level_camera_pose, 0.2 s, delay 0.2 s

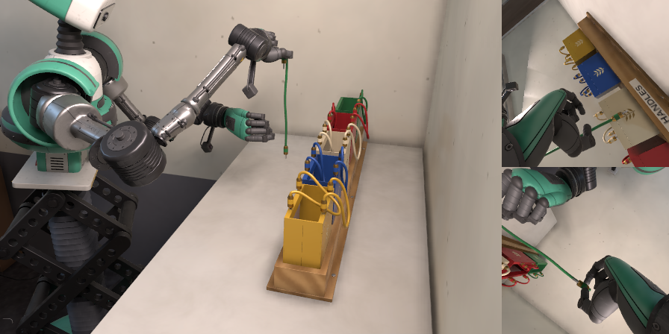R 87 243 1180, 81 18 56, -59 15 79, 0, tips 18 36 106, 19 56 108, 6 45 63, -10 43 56, -22 42 51. L 61 445 1177, 98 11 15, -15 1 99, 10, tips 17 -29 106, 17 -65 108, 7 -43 74, -10 -40 66, -22 -39 59. Base. Camera 641, 0 42 91, 100 1 0
R522561545581518556441515579000t500500500i500500500m500500500r500500500l500500500 L515611544598511515485501599010t500500500i500500500m500500500r500500500l500500500 B500500500

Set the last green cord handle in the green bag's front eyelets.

Rt502512495i503486490m500499501r500499500 L521620547599506515485503599010i500501500r500499500
